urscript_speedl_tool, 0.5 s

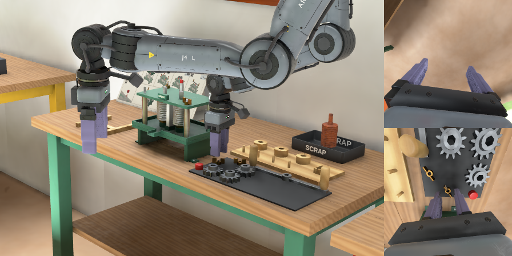R 93 621 1800, 0 100 0, -54 0 -84, 32. L -197 430 1296, 0 100 0, -9 0 -100, 94. Camera 673, 1 29 96, 100 -2 0

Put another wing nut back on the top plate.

speedl(in_tool([-0.002, -0.001, 0.055, 0.00, 0.00, -0.02]), a=5) # right
rq_move(168) # right
speedl(in_tool([0.000, 0.000, 0.000, 0.00, 0.00, 0.00]), a=5) # left
rq_move(0) # left
